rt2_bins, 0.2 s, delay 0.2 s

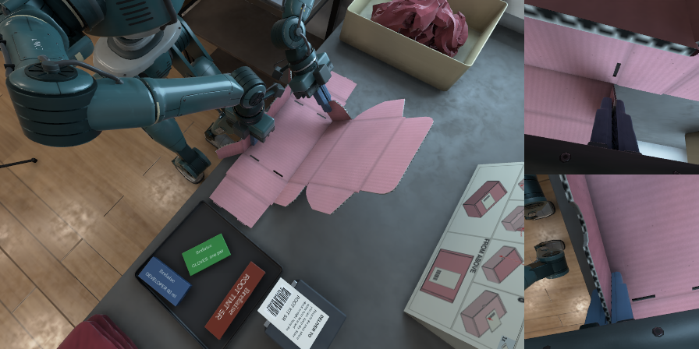R 423 -65 18, 0 0 -100, 100 1 0, 3. L 536 118 52, 66 2 -75, -3 100 0, 3. Base. Camera 665 -313 652, -24 27 -93, 80 60 -3

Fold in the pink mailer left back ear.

0 128 128 128 128 128 128 245 124 127 120 129 128 127 244 128 128 128
